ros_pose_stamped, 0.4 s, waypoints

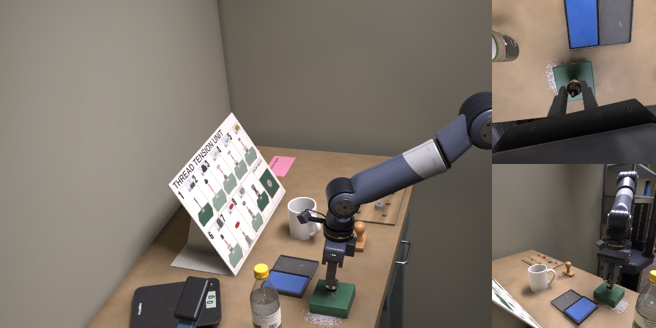R 541 255 87, 15 5 -99, 28 -96 0, 28. Camera 19 1376 1103, 47 -73 -49, -87 -49 -10
pose: {position: {x: 0.5406, y: 0.2549, z: 0.0866}, orientation: {x: -0.987, y: -0.143, z: -0.077, w: 0.012}}
gripper: {position: 0.0280}

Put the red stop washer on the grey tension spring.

pose: {position: {x: 0.5423, y: 0.2310, z: 0.1401}, orientation: {x: -0.987, y: -0.144, z: -0.074, w: 0.012}}
gripper: {position: 0.0339}
